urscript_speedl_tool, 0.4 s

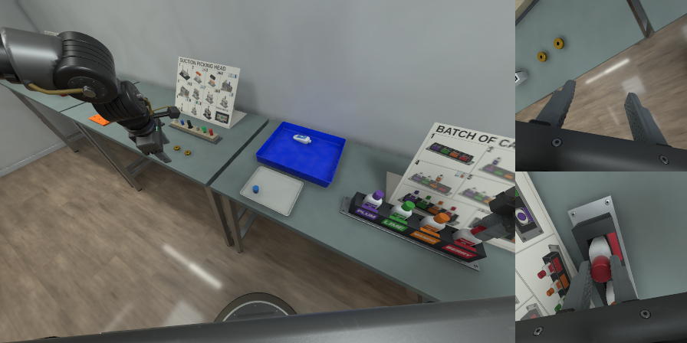R 580 430 185, 0 100 0, -56 0 -83, 23. L -297 365 427, -3 94 34, 27 34 -90, 62. Base. Camera 548, 0 74 67, 100 0 0

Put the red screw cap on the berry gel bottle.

speedl(in_tool([-0.001, 0.001, 0.001, 0.00, 0.01, 2.18]), a=5) # right
rq_move(255) # right
speedl(in_tool([0.000, 0.000, 0.000, 0.00, 0.00, 0.00]), a=5) # left
rq_move(112) # left
set_base([0.000, 0.000, 0.000])
